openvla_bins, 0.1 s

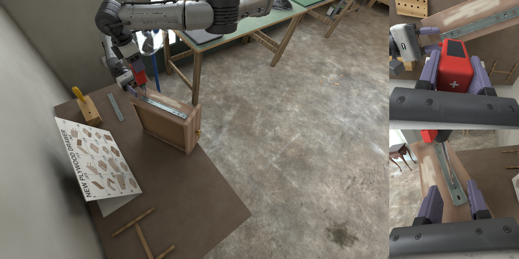R -257 -181 833, 71 68 -19, -69 60 -40, 40. L -220 -248 679, 15 46 88, 54 71 -46, 42. Base. Camera 1700, 5 -53 -85

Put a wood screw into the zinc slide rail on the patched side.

128 128 128 128 128 128 108 128 128 128 128 129 129 87 128 128 128
